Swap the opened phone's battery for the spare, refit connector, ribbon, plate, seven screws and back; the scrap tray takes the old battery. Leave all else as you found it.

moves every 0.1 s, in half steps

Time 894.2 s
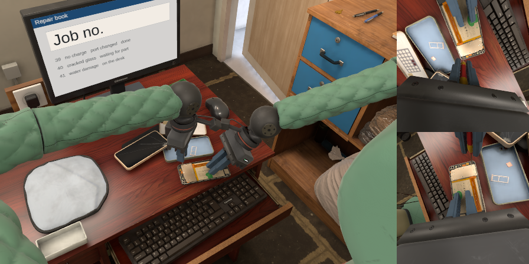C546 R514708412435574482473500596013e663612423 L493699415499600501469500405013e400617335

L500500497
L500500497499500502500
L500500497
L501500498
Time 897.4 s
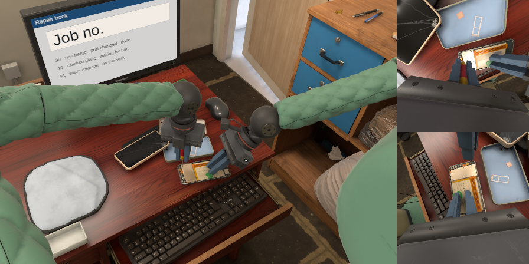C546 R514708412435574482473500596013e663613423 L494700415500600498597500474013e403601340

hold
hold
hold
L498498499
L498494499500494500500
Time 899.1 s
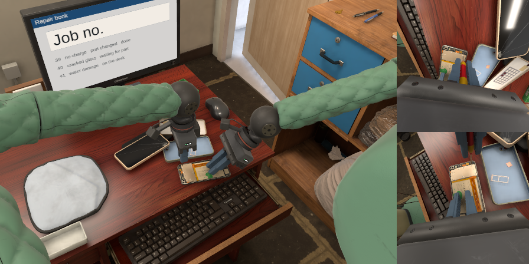C546 R514708412435574482473500596013e663613423 L494699415502600500470500595013e401605338

L498498499500388500500e502514501
L498498499500388500500
L500496500500386500500e503516503
Re483500507 L500496497501390498500
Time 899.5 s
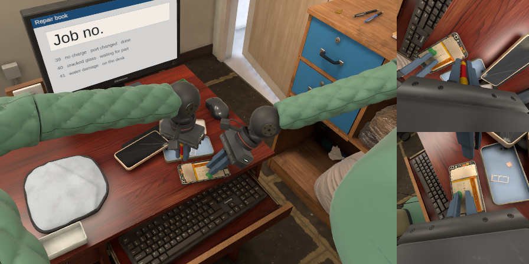C546 R514708412435574482473500596013e664614423 L494699416501600502406500534013e400607337

L500498497500388500500
L497498497500386500500
L498504496500388500500e503532500
L498496499501388498500e503518503
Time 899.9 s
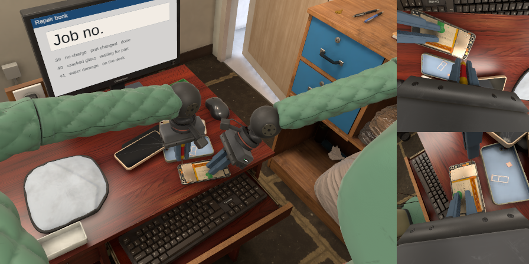C546 R514708412435574482473500596013e663613423 L493699415499600502411500454013e400609337

Re488506508 L500496497500388500500
L498498496500388500500
L498494499500392500500
L498500496500428500500
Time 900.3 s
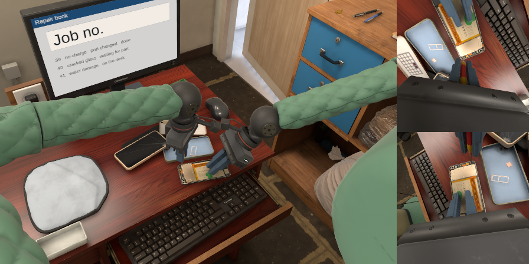C546 R514708412435574482473500596013e663613423 L493699415499600500469500405013e400613336

L500500497500472500500
L500500497
L501500498
L501500498502500501500
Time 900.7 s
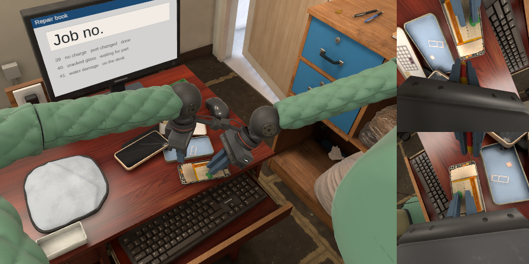C546 R514708412435574482473500596013e663613423 L493700415498600500474500403013e400614336

L500500497
L500500497
Le508500507
hold
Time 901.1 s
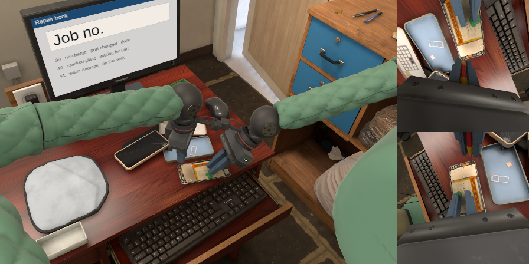C546 R514708412435574482473500596013e663612423 L493700415498600501475500403013e400613337

hold
hold
L498498499498500499500
L498496499
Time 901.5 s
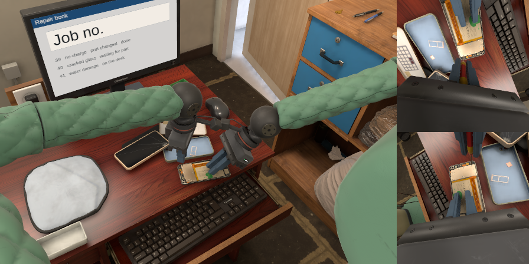C546 R514708412435574482473500596013e663612424 L493700415498600500475500403013e400613337

hold
L500496497
hold
L500498497
L500500497
hold
L500500497
hold
hold
L500498497
L500496497
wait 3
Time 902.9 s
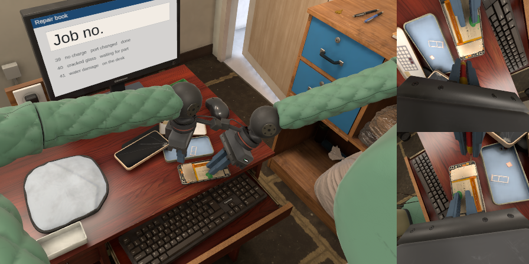C546 R514708412435574482473500596013e663612424 L493700415498600500475500403013e400613337

L501498498
L501500498
hold
L498500499
hold
L498500499502500501500
hold
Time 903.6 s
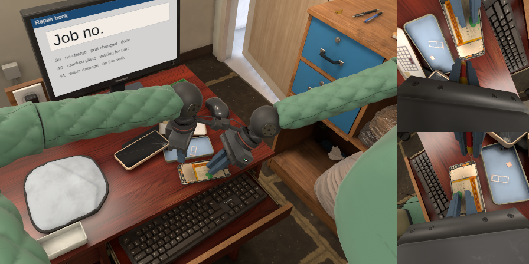C546 R514708412435574482473500596013e663612424 L494700415498600500475500403013e401613337

hold
L498498499
L497494497500500497500
hold
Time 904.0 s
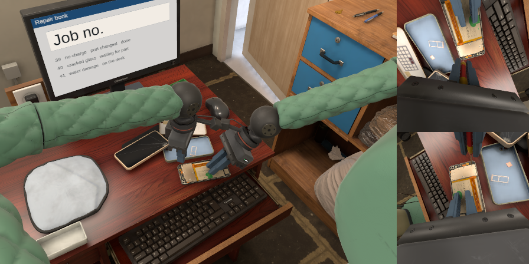C546 R514708412435574482473500596013e663612424 L493699415499600500475500403013e400613336

L500498497500500500500
hold
L501500498
L498500499502500501500
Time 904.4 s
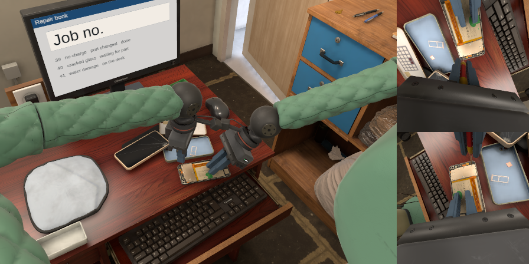C546 R514708412435574482473500596013e663612424 L494700415498600500475500403013e400613337

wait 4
L500498497
L500496497
L500496497498500499500
hold
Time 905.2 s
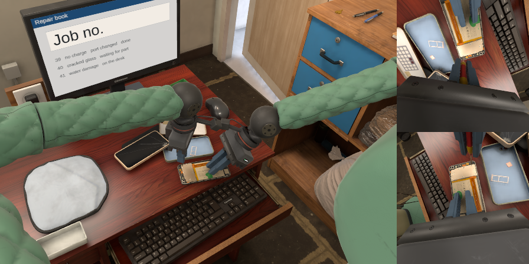C546 R514708412435574482473500596013e663612424 L494700415498600501474500403013e400613337

L500498497500500500500
hold
L500500497
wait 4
L498498499
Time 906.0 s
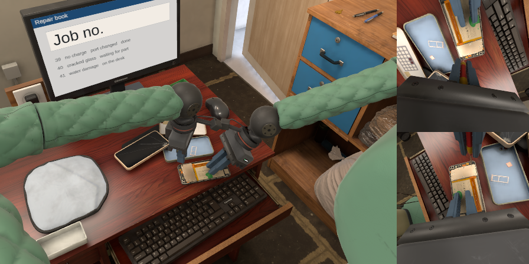C546 R514708412435574482473500596013e663612424 L494700415498600500474500403013e400613337

L498494499
L498492499
hold
L501494498
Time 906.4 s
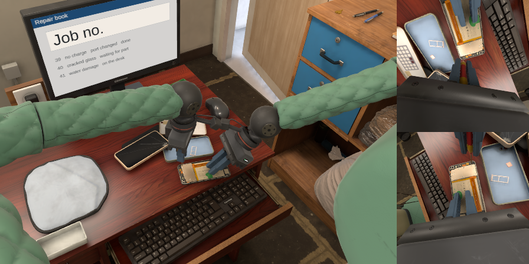C546 R514708412435574482473500596013e663612424 L493699415498600500475500403013e400613336

hold
hold
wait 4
L500500497
L498504496
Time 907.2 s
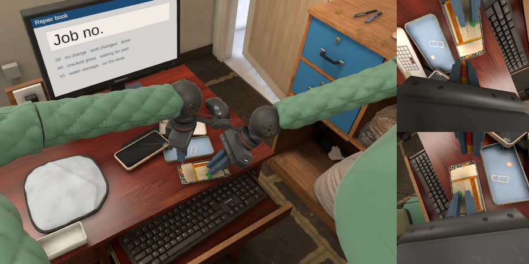C546 R514708412435574482473500596013e663612424 L494699415498600500474500403013e400613337

hold
L498502499
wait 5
L500498497
L500496497501498498500
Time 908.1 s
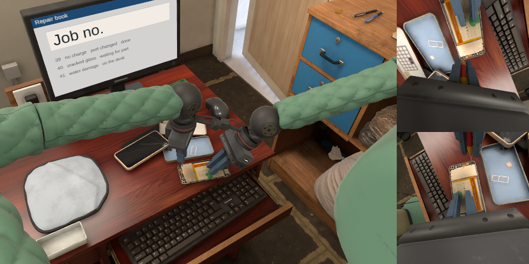C546 R514708412435574482473500596013e663612424 L493700415498600500474500403013e400613336

hold
hold
L501500498
hold
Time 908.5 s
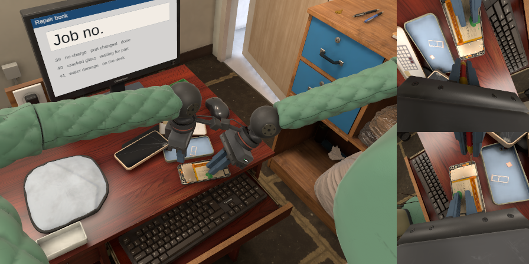C546 R514708412435574482473500596013e663612424 L493700415499600500475500403013e400614336

L500500497
L500500497500500503500
hold
hold
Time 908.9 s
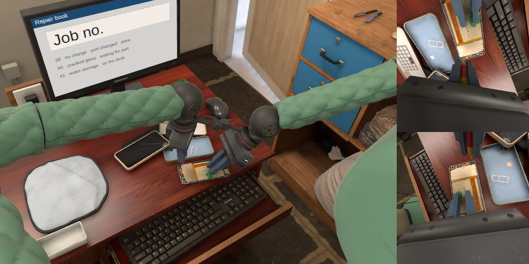C546 R514708412435574482473500596013e663612424 L494700415497600501475500403013e401613337

hold
L498498499500500497500
L498496499
hold
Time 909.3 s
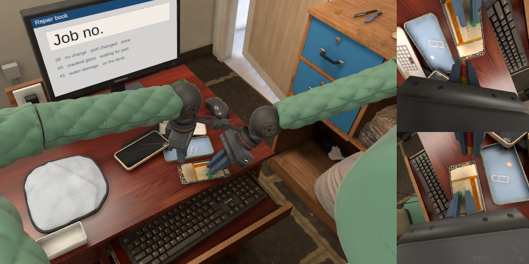C546 R514708412435574482473500596013e663612424 L493700415498600500475500403013e400614336

L500498497
hold
L500500497
hold
L500500497
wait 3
L500498497
L500496497
hold
hold
L500498497
L500500497
hold
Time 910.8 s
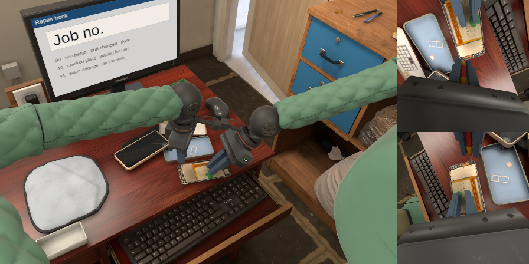C546 R514708412435574482473500596013e663612424 L494700415498600500475500403013e400614336

L500500497
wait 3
L498502499500546500500e508494509
L498504499500592500500
L501506498502612501500e508490509
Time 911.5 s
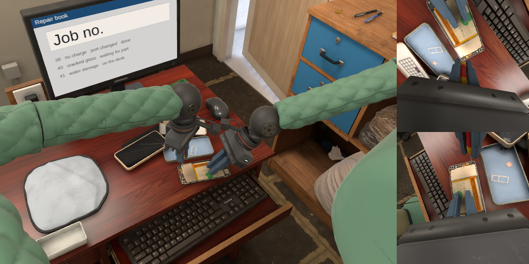C546 R514708412435574482473500596013e663613423 L494700415499600501446500416013e400612337

L501506498502614501500
L500506497499612502500e509494508
Re490504505 L500506497500614500500
L500506497500614500500
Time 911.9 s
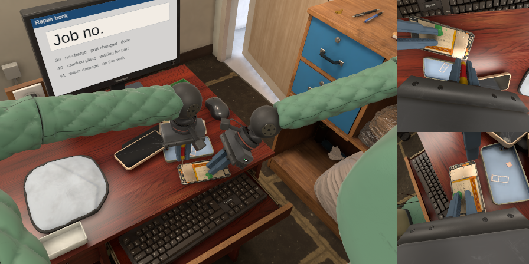C546 R514708412435574482473500596013e663612423 L494700415499600502404500472013e401608337

L500504497500612500500e508500507
L500506497499612502500
L500506497499614502500e508494509
L500504497500616500500
